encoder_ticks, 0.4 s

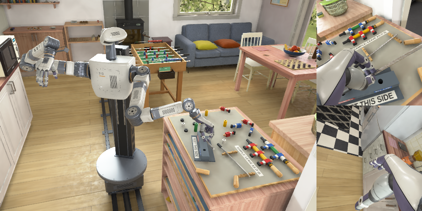R joints 116 73 -63 133 -81 104 -119, 360 -270 355, 0 0 -100, 100 0 0, 96, tips 15 -12 123, 21 106 124, 4 106 125, -13 107 122, -28 104 102. L joints 67 1 77 105 -52 -70 10, 416 675 111, 38 7 -92, 21 -98 1, 3, tips 15 -37 124, 24 -55 126, 7 -55 125, -10 -42 56, -22 -42 51. Torso joints 643. Base. Camera 1520 584 932, -86 -15 -49, -18 98 2
3369,2878,1335,3563,1131,3236,691,96,15,-12,123,21,106,124,4,106,125,-13,107,122,-28,104,102,2806,2060,2921,3239,1456,1253,2163,3,15,-37,124,24,-55,126,7,-55,125,-10,-42,56,-22,-42,51,643,0,0,2048

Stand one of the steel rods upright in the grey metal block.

3369,2878,1335,3564,1131,3237,691,96,15,-12,123,21,106,124,4,106,125,-13,107,122,-28,104,102,2802,2054,2955,3302,1570,1249,2125,0,17,-49,120,23,-48,123,6,-49,122,-11,-42,57,-22,-42,51,643,0,0,2048
